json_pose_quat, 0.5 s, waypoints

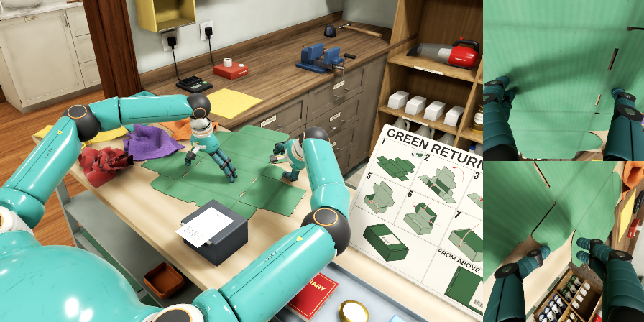R 771 -85 894, 43 54 -73, 43 59 69, 40, tips 0 -29 146, 12 28 147, -12 28 146. L 662 114 872, 15 1 -99, -1 100 1, 126, tips 0 83 141, 12 -86 140, -12 -82 142. Base. Camera -128 -489 1555, 71 44 -55, 51 -86 -2
{"right": {"position": [0.771, -0.085, 0.894], "rotation": [0.127, 0.295, 0.881, 0.347], "gripper": 0.040, "thumb": [0.000, -0.029, 0.146], "index": [0.012, 0.028, 0.147], "middle": [-0.012, 0.028, 0.146]}, "left": {"position": [0.662, 0.114, 0.872], "rotation": [0.076, -0.007, 0.997, 0.006], "gripper": 0.126, "thumb": [0.000, 0.083, 0.141], "index": [0.012, -0.086, 0.140], "middle": [-0.012, -0.082, 0.142]}, "base": [0.000, 0.000, 0.000]}

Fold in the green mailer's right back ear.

{"right": {"position": [0.771, -0.076, 0.890], "rotation": [0.121, 0.294, 0.882, 0.348], "gripper": 0.049, "thumb": [0.000, -0.038, 0.147], "middle": [-0.012, 0.028, 0.147]}, "left": {"position": [0.662, 0.114, 0.863], "rotation": [0.073, -0.003, 0.997, 0.024], "index": [0.012, -0.082, 0.142]}}
